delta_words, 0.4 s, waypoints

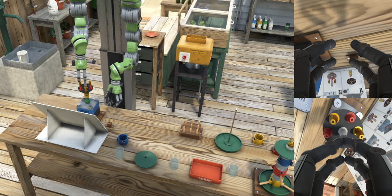R -398 960 1541, -6 100 -1, 23 0 -97, 0, tips 18 -6 147, 18 8 147, -18 10 146, -18 -5 147. L -214 1169 1562, -12 97 -19, 85 0 -52, 24, tips 18 20 147, 18 -20 146, -18 -20 146, -18 20 147. Base. Camera 1270, 1 58 81, 100 -1 0

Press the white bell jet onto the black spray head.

R left 1 down 17 away 3 tipleft 1t500507497i500489495m500489496r500511496 L right 0 tipaway 0 close 1t500500500i500500500m500500500r500500500 B500500500
